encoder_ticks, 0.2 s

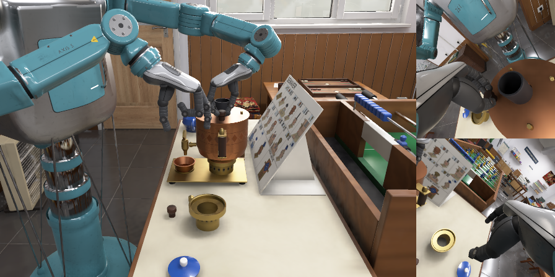R joints 61 33 -56 109 39 -79 41, 535 -107 289, 7 3 -100, 94 33 8, 47, tips 15 4 124, 15 89 125, 6 44 74. L joints 86 18 -91 42 125 -98 -115, 509 151 237, -6 -6 -100, 74 66 -8, 17, tips 15 -31 124, 24 -62 125, 7 -64 125. Torso joints 345. Base. Camera 842 -663 529, -39 83 -40, 91 42 -1
2747,2427,1411,3289,2491,1152,2515,47,15,4,124,15,89,125,6,44,74,3023,2253,1011,2524,3466,935,741,17,15,-31,124,24,-62,125,7,-64,125,345,0,0,2048

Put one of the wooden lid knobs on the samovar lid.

2747,2427,1411,3288,2491,1152,2514,47,16,4,124,15,90,125,6,44,74,3030,2272,1001,2585,3441,977,777,17,15,-30,124,24,-62,125,7,-64,125,345,0,0,2048
